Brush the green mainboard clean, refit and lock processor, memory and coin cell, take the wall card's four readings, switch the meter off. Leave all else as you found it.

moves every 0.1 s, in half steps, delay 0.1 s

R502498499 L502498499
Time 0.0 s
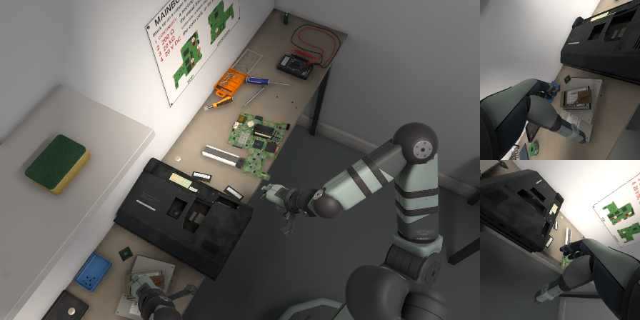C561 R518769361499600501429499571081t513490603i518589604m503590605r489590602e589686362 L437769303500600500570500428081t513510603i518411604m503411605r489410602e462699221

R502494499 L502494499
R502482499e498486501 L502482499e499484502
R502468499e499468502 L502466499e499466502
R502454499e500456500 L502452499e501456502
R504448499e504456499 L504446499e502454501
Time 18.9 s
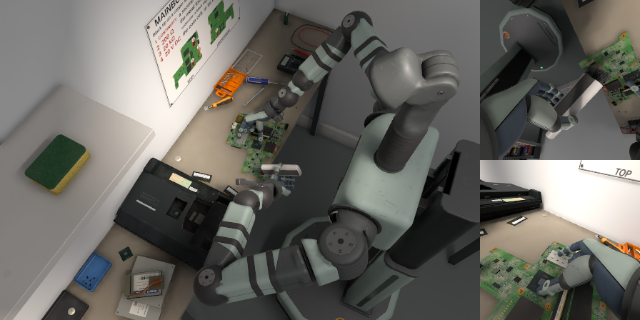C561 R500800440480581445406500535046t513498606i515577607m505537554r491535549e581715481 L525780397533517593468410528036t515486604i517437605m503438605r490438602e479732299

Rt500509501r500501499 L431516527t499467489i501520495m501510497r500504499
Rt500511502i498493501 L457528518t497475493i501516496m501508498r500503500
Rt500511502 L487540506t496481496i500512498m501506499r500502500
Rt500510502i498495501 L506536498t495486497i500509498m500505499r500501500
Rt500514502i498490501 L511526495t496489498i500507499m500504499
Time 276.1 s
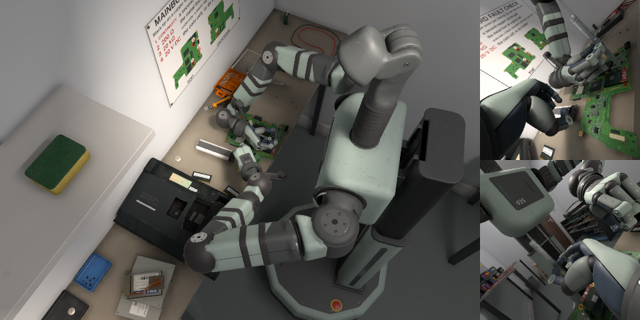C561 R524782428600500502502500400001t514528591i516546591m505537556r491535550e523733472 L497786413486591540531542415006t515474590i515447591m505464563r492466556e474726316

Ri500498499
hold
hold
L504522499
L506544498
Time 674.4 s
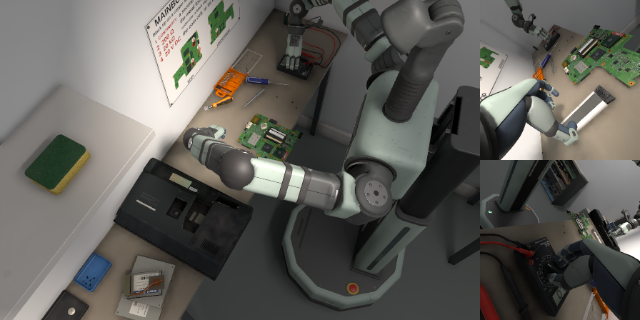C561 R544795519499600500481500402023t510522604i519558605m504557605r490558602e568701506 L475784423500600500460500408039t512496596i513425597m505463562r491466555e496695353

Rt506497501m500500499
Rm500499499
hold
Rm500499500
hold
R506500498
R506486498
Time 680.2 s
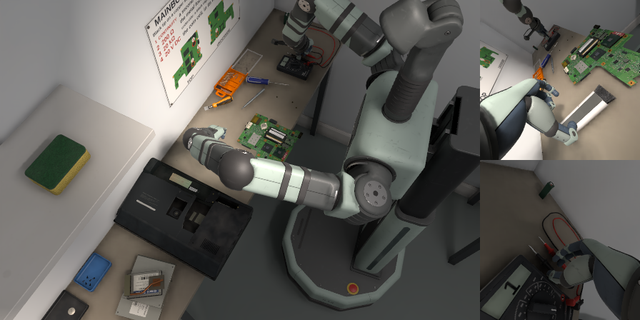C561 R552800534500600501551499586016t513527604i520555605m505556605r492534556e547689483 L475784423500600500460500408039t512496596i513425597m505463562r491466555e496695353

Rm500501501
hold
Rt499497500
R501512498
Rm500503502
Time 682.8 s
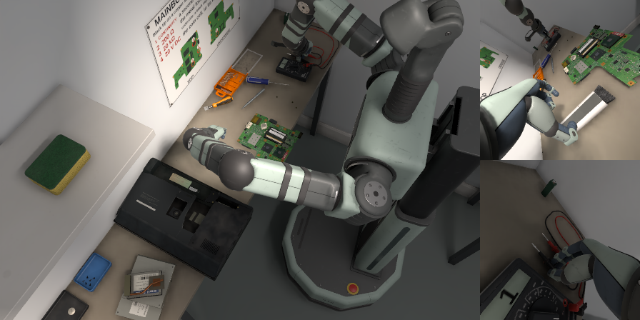C561 R551801533500600500551500586007t512528605i520548606m506548606r492534556e547690483 L475784423500600500460500408039t512496596i513425597m505463562r491466555e496695353

Rt502514496i499495498
Ri499494498m500494497
Rr500500498
Rr500500498
R502498501
R501482502r500500498
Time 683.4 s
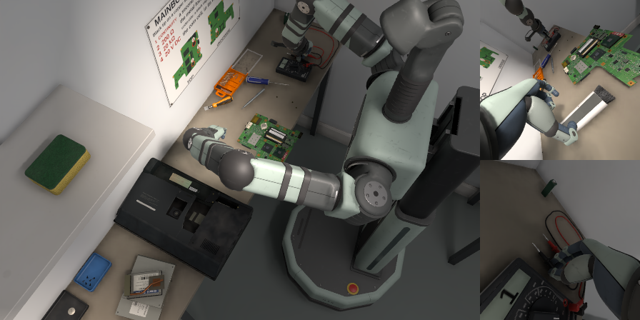C561 R551801533500600500551500586005t513530605i520547605m506547605r492534551e547690483 L475784423500600500460500408039t512496596i513425597m505463562r491466555e496695353

R496460507500498500500
R478432518499492498500
R460416527498486494500t501513496r500501498
R441414526498472494500
R432424518497458495500
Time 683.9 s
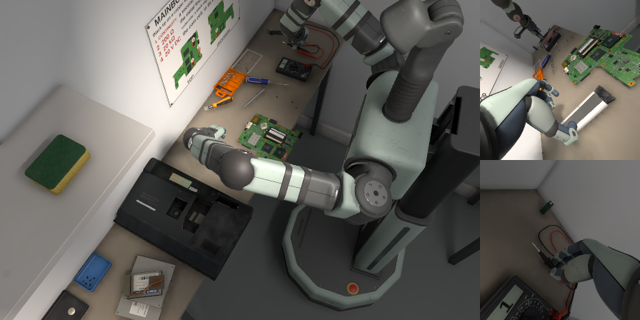C561 R545787537503600499544500590005t513530605i520548605m506547605r492534549e550681481 L475784423500600500460500408039t512496596i513425597m505463562r491466555e496695353

R431444504497446497500
R435466488500440500500r500501499
R437478482501438502500
R440482479500438500500
R445484473500436500500
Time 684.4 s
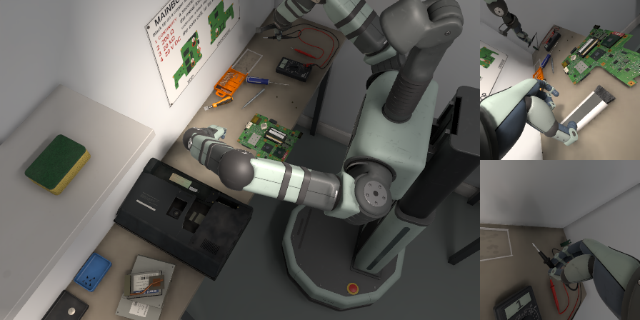C561 R527775537505600500494500600005t513530605i520548605m506547605r492536547e551673474 L475784423500600500460500408039t512496596i513425597m505463562r491466555e496695353

R452488467499436502500
R461494456499438502500
R470498448500438500500
R479504435500436500500
R487510427498438501500
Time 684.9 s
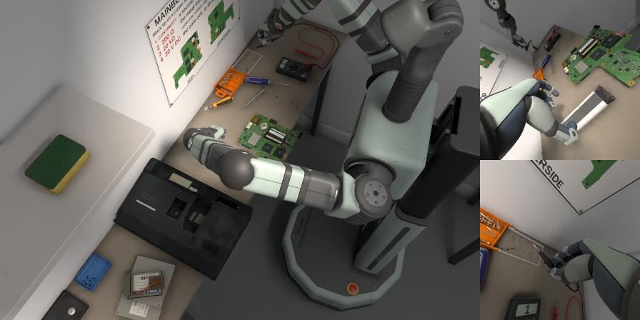C561 R516774526504600503440500580005t513530605i520548605m506547605r492536547e554668472 L475784423500600500460500408039t512496596i513425597m505463562r491466555e496695353

R493518419498440501500e502498501
R496524414500444500500
R498530414500454500500
R499534418498468501500
R501536427498480501500
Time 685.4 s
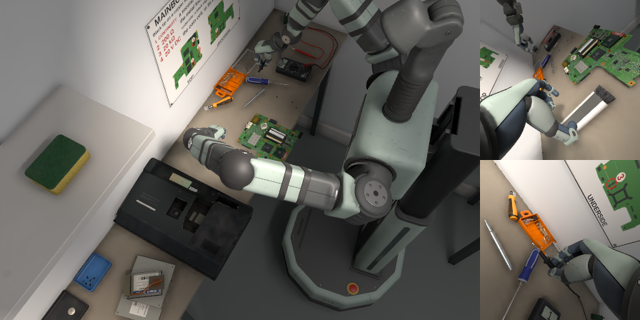C561 R514780505502600505410500544005t513530605i520548605m506547605r492536547e555668472 L475784423500600500460500408039t512496596i513425597m505463562r491466555e496695353

R503538433500488500500
R504538439500494500500
R504540439500496500500
R503536441
R503532448500498500500
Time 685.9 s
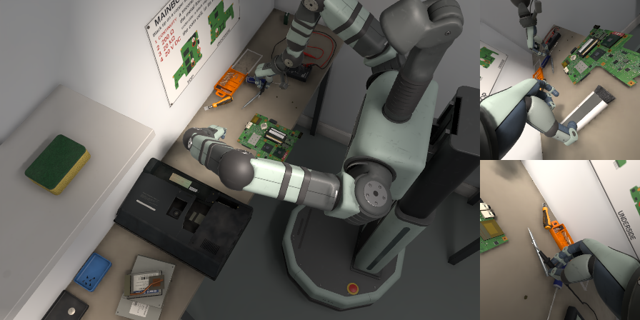C561 R514790488502600504406500535005t513530605i520548605m506547605r492536547e548673468 L475784423500600500460500408039t512496596i513425597m505463562r491466555e496695353

R504520468
hold
hold
hold
hold
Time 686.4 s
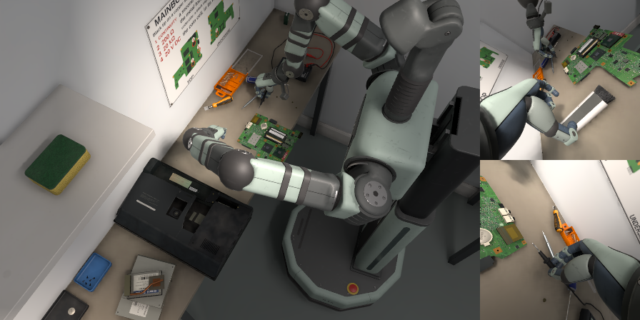C561 R514794482502600504406500535005t513530605i520548605m506547605r492536547e543677464 L475784423500600500460500408039t512496596i513425597m505463562r491466555e496695353

R500498500
R501498502
R501498502
R501498502
hold
hold
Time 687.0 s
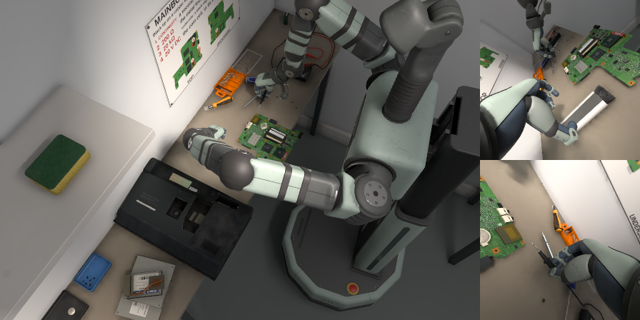C561 R514794483502600504406500535005t513530605i520548605m506547605r492536547e544677464 L475784423500600500460500408039t512496596i513425597m505463562r491466555e496695353

R495512491
R492524486501502502500
R494532487500504500500
R498530494500502500500
R502520499
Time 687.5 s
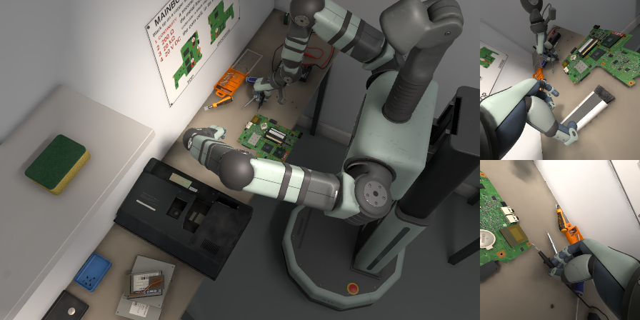C561 R512799481502600504407500536005t513530605i520548605m506547605r492536547e541681463 L475784423500600500460500408039t512496596i513425597m505463562r491466555e496695353

hold
hold
hold
Rt500509497i499495498m499495498
Rt500503499i500498499m500498499
Rt500499500i500501500m500501500
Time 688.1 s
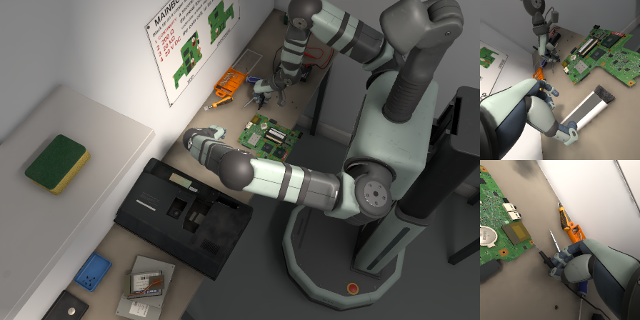C561 R512801481502600504407500536005t512530605i520548605m505547606r492536547e540683463 L475784423500600500460500408039t512496596i513425597m505463562r491466555e496695353

hold
Rt500499500i500501500m500501500
Rt500499500i500501500m500501500
Rt500497500i500504500m500503500
Rt500493500i500508500m500506500r500499502
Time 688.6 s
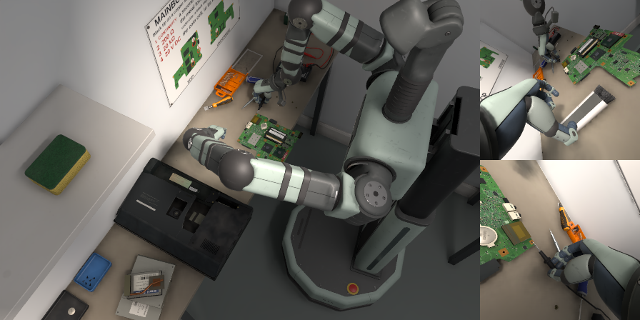C561 R512801481502600504407500536008t512528605i520549605m506550606r492536547e540683463 L475784423500600500460500408039t512496596i513425597m505463562r491466555e496695353

Rt500492500i500509500r500499504
Rt500493499i499508499r500498505
Rt500495499i499505500r500499505
Rt500499499r500499504
Rt500502500i500498500
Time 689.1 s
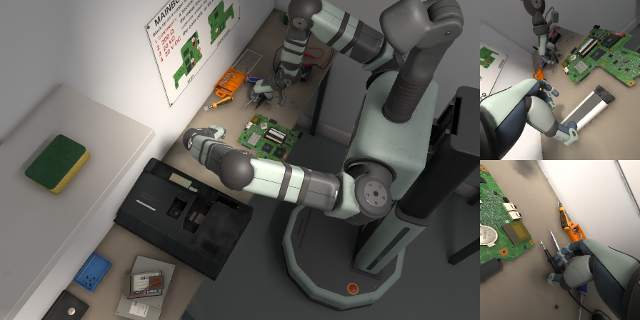C561 R512801481502600504407500536024t512520604i519559605m506555606r492534553e540683463 L475784423500600500460500408039t512496596i513425597m505463562r491466555e496695353

Ri501497501m500501500
Rr500500501
Ri500497500
hold
R501498498i500498500
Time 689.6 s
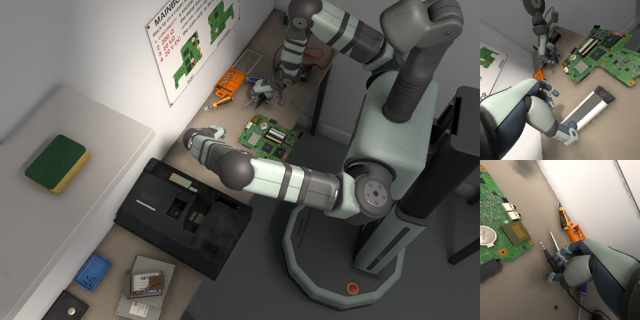C561 R512801481502600504407500536021t512522604i520556605m506556606r492533555e540683463 L475784423500600500460500408039t512496596i513425597m505463562r491466555e496695353

R502476499t500501500
R502452499
R502438499
R502436499i500501500
R502436499
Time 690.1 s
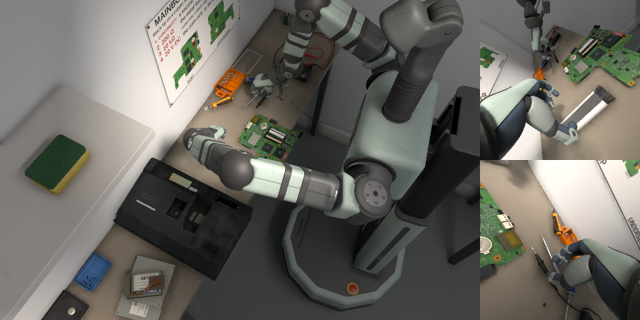C561 R512791481502600504407500536020t513523604i520555606m506556606r492533555e543676461 L475784423500600500460500408039t512496596i513425597m505463562r491466555e496695353

R502436499
R500434500
R501436498
R501438498
R502444499
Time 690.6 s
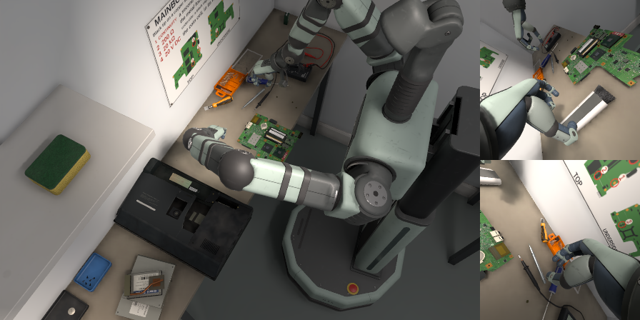C561 R512774481502600504407500536020t513523604i520556606m506556606r492533555e554662457 L475784423500600500460500408039t512496596i513425597m505463562r491466555e496695353

R502464499
hold
hold
R500500500
L502498499500496500500
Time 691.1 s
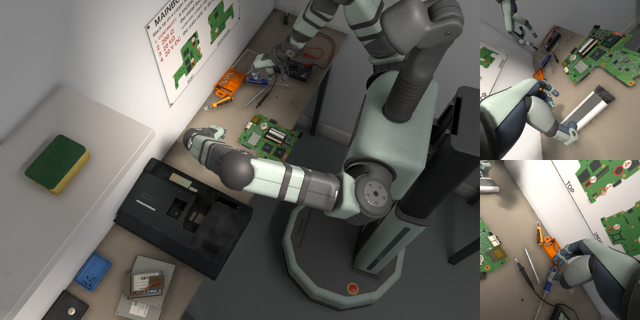C561 R512768481502600504407500536020t513523604i520556606m506556606r492533555e560657454 L475784423500600500460500408039t512496596i513425597m505463562r491466555e496695353

L503488497500480500500
L503478497500460500500
L505470497500438500500
L507464496500424500500e510466460
L507460496501418502500e512464468
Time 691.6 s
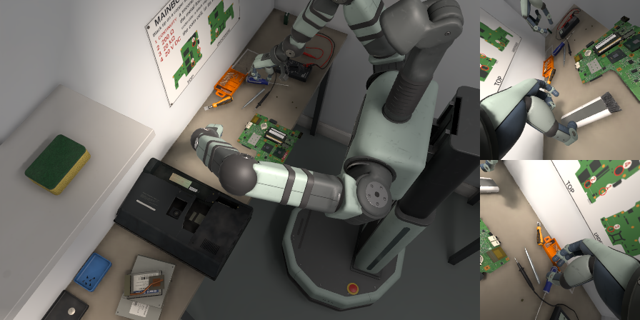C561 R512768481502600504407500536020t513523604i520556606m506556606r492533555e560657454 L476780423501600500493500400039t512496596i513425597m505463562r491466555e497691348

L505460497501416502500
L505460497500416500500
L506460498500420500500
L506466498501432502500
L506474498500448500500
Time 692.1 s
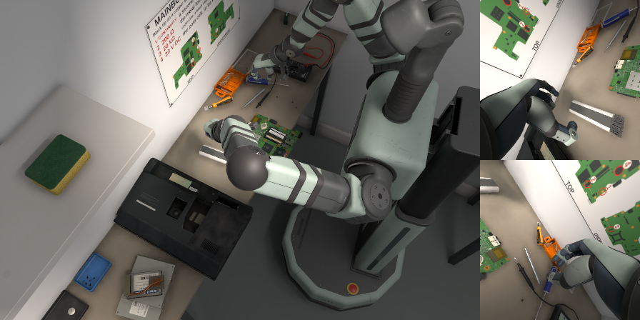C561 R512768481502600504407500536020t513523604i520556606m506556606r492533555e559657454 L477770422500600500563500422039t512496596i513425597m505463562r491466555e501680346

L501486498500470500500
hold
hold
L502498499
hold
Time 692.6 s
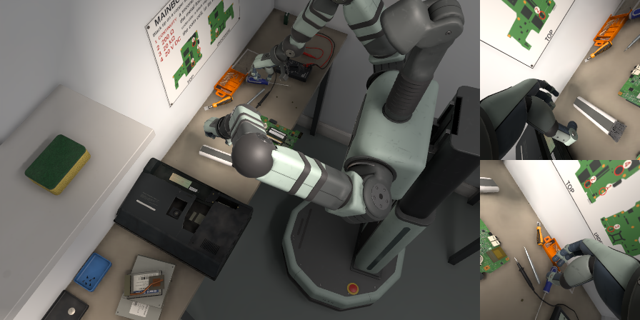C561 R512768481502600504407500536020t513523604i520556606m506556606r492533555e559657454 L477768421500600500576500435039t512496596i513425597m505463562r491466555e504676351

hold
L504500501
L504500501
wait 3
Lt500502502i500498503m500500504r500500501
Lt501506505i502493506m499496519r500501512
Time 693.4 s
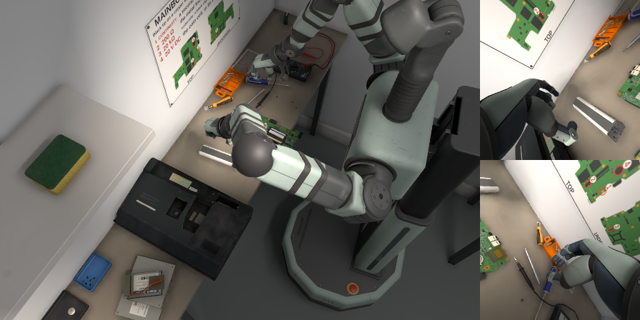C561 R512768481502600504407500536020t513523604i520556606m506556606r492533555e559657454 L477768422500600500576500435039t512496596i513425597m505463562r491466555e504676351

Lt502511507i503492507m498476537r499494532
Lt501511505i505491505m499456537r498463545
Lt500508502i503496502m499456523r498448535
Lt499504500i502496500m499468507r499455515
Lm500484500r500474500
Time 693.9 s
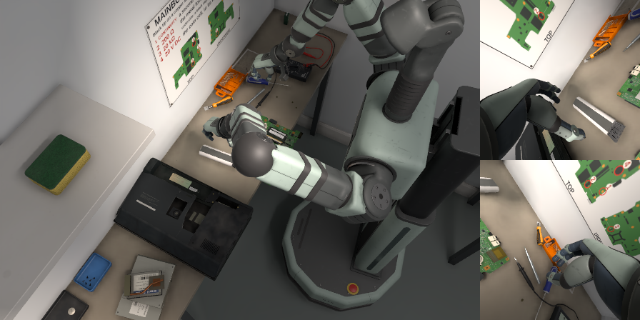C561 R512768481502600504407500536020t513523604i520556606m506556606r492533555e559657454 L477768422500600500576500435076t514508604i517413605m504426605r489438602e504676351

Lr500488498
Lt500501500
B500499499
B500495492
B500487479
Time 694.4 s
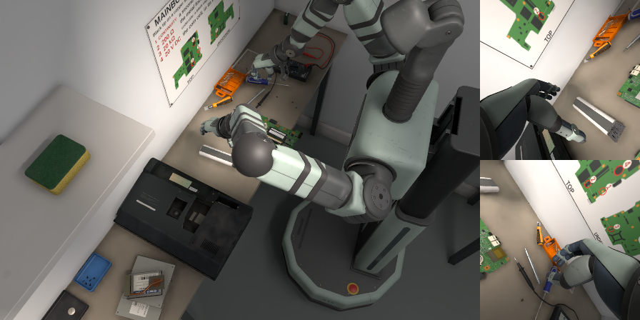C561 R512768481502600504407500536020t513523604i520556606m506556606r492533555e560657454 L477768422500600500576500435081t513511603i518411604m503411605r489410602e504676351

B499478463
B498470450
B498463439
B498458431
B497456427
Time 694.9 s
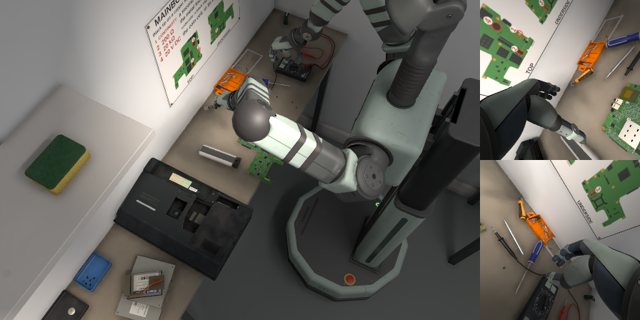C561 R532768504503600504413500549020t513523604i520556606m506556606r492533555e575657471 L489768451500600500566500424081t513511603i518411604m503411605r489410602e506676377

L501498498 B496455426
B497458431
B498462437
B498468447
B499475459
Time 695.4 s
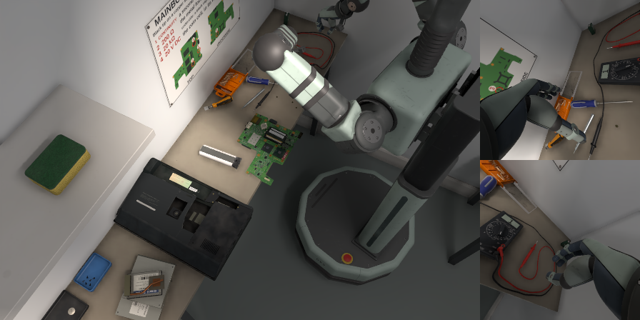C561 R575769538503600503428500570020t513523604i520556606m506556606r492533555e608657495 L520768498500600500544500410081t513511603i518411604m504411605r489410602e517675422

B499484473
hold
hold
hold
hold
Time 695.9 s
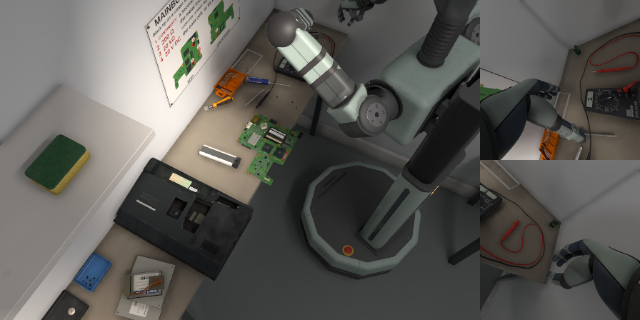C561 R591768546503600503435500576020t513523604i520556606m506556606r492533555e620657500 L533768511500600500536500407081t513511603i518411604m504411605r489410602e523676435

hold
hold
hold
hold
hold
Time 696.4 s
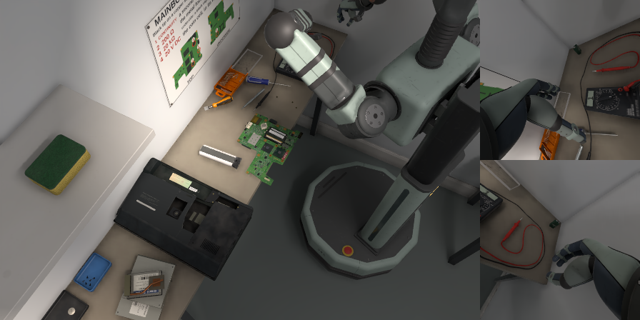C561 R591769546504600503435500576020t513523604i520556606m506556606r492533555e620657500 L532768511500600500536500407081t513511603i518411604m504411605r489410602e523676436

R499504498 L499504498
R502516499e499520502 L502516499e499520502
R502532499e498536501 L502534499e501536502
R502546499e497548503 L501546498e499548502
R501550498e494550508 L501550498e497550505
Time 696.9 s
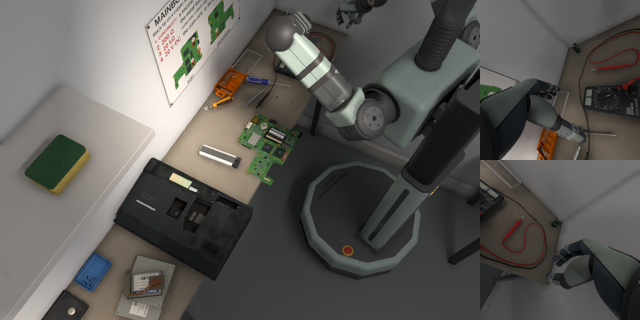C561 R591772546504600503435500576020t513523604i520556606m506556606r492533555e619660501 L532772510500600500536500407081t513511603i518411604m504411605r489410602e523679436

R501546498e496546507 L501546498e499546502
R501538498e501542502 L501538498e501542502
R501526498e504536493 L501526498e501536496
R501510498e504520493
hold
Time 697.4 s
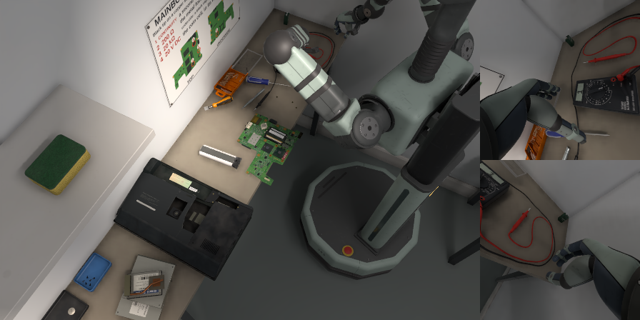C561 R591784546504600503435500576020t513523604i520556606m506556606r492533555e619672501 L532783510500600500536500407081t513511603i518411604m504411605r489410602e523691436

hold
L500500500
hold
hold
Lr500502500
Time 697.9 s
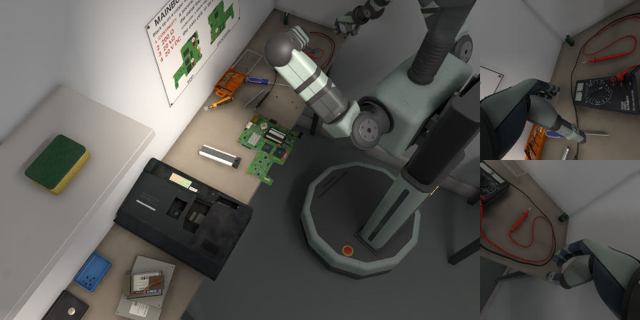C561 R591784546504600503435500576020t513523604i520556606m506556606r492533555e620672500 L532783510500600500536500407081t513511603i518411604m504411605r489410602e523691435

Li501500500r500521500
Li502500500m501500500r501546487
Lm502500500r502550465
Lr502533454
Lr501511469
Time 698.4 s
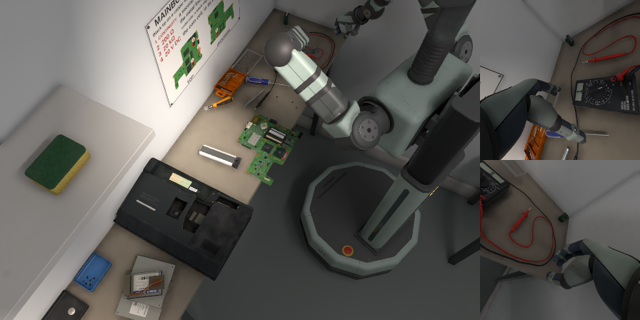C561 R591784546504600503435500576020t513523604i520556606m506556606r492533555e620672500 L532783510500600500536500407081t513511603i519413605m505411605r491462580e523691435

Lr501502486
Lr500500495
L498500494500498500500t500498500i501502500m500503500
L484504477500488500500t500495501i501505500m500506500
R496500499500504500500 L469510461500476500500t500492501i500508500m500509500
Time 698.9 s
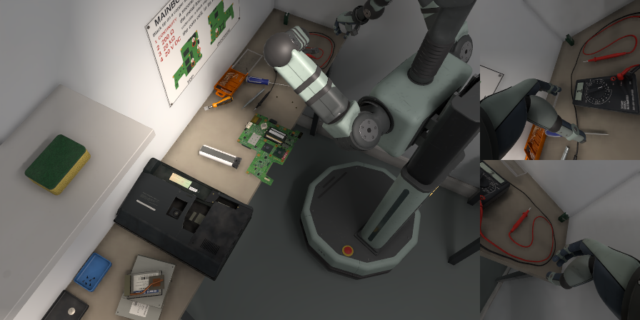C561 R591784546504600503435500576020t513523604i520556606m506556606r492533555e620672500 L532783510500600500538500407081t513509604i520415606m505412605r491466555e523691435

R481502497500522500500 L461512448500468500500t499490501i500507499m500510500
R464506497501540502500e450516468 L458514445500466500500t500489500m500511500
R453508496501552502500e455522479 L456514443500466500500t500489500i500505499m500511500
R448508497501560502500e464524497 L456516445500468500500t500489500i500508500m500512500
R445508496502562501500e468532513 L459514447500466500500t500489500i500510500m500511500
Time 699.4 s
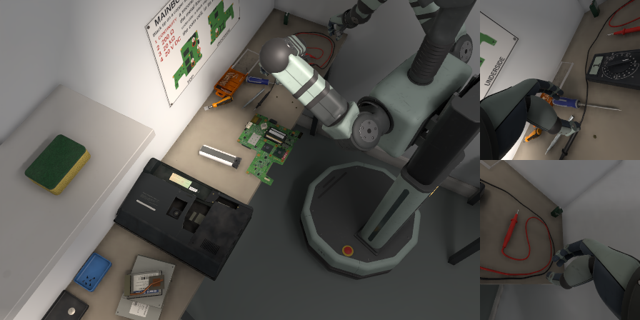C561 R583785546503600501460500592020t513523604i520556606m506556606r492533555e612675495 L520787496500600500563500422055t513494604i520426605m505428605r491466555e520691431

R446506498502562501500e465540516 L459514447498466501500t500488500i500511500m500511500
R448506497501562504500e460546515 L462512450498470501500t500489500i500511500m500511500
R448508497501562504500e455554518 L466510457500474500500t500491500i500510500m500505500
R448508497501562502500e453564519 L481506474501484502500t500497500i500505500m500504500
R449508497501560502500e453574517 Lt500497500i500504500
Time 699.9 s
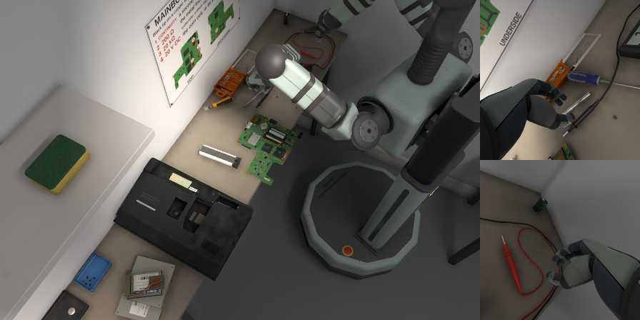C561 R568788545501600500516500599020t513523604i520556606m506556606r492533555e603685499 L510790484501600501581500442024t513479605i520442605m505443605r491466555e517692427

R454508498501554502500e456576512 Lt500497499i500502499m500503499
R464506497501546502500e459570501 Lt500499500i500501500m500501500
R481502499501526502500e474542497 Lt500498500i500501500m500501500
Lt500494499i500503500m500502500r500500499
R502496499502500499500 Lt499500500i501500500m500499500r501500500
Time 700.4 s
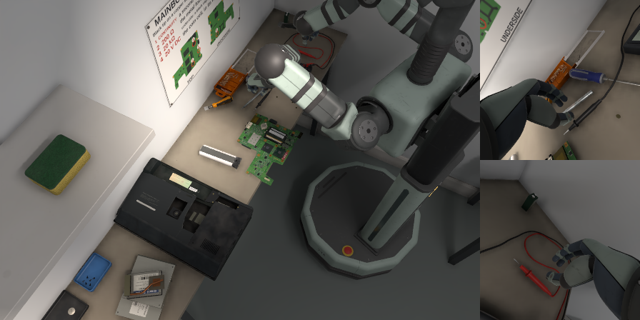C561 R558790544500600500551500586020t513523604i520556606m506556606r492533555e593701501 L510791484500600500582500442019t513477604i520445605m505445605r491466555e517692427

Lt500501500i500499500m500499500r500500501
R502500501500500500500 Lr500500501
R502500501
Lt500501500
R504498499 L502498499
hold
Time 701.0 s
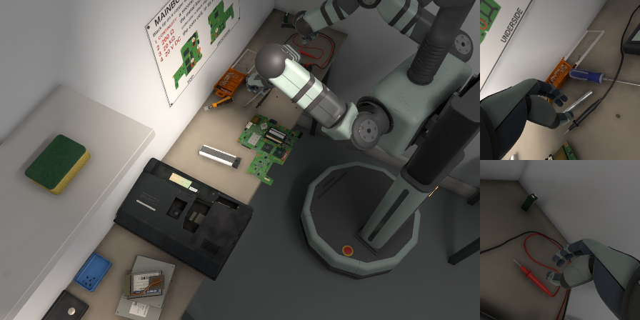C561 R558790544500600500551500586020t513523604i520556606m506556606r492533555e593701501 L510791484500600500582500442020t513476604i520444605m505444605r491466556e517692427

R504500501
hold
hold
R501502498 L504502499
R496516486 L513514494
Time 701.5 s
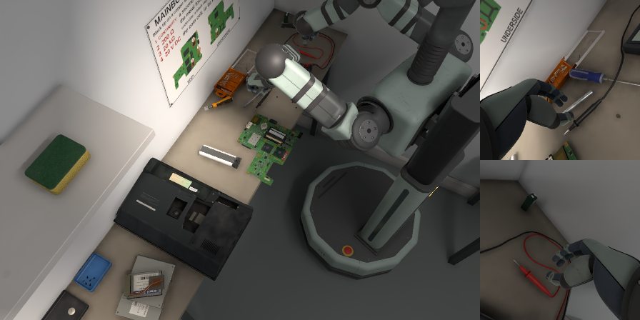C561 R558790545500600500551500586020t513523604i520556606m506556606r492533555e593701501 L510791484500600500582500442020t513477604i520444605m505444605r491466556e517692427

R490534478 L522528490500502500500
R489544476e481544499 L522536490
R490544480500502500500e487546506 L517536493
R497538488 L512532497
R501530496 L506526498
